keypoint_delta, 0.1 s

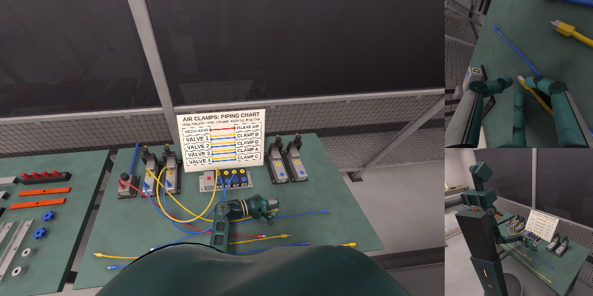R 224 782 291, 77 62 17, -60 79 -13, 25, tips 0 -21 153, 18 10 152, -18 10 152. Base. Head -34 51. Camera 809, 0 78 63, 100 0 0

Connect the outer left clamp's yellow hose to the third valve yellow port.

R499501502496503503502496503t500500500i500500500m500500500 B500500500
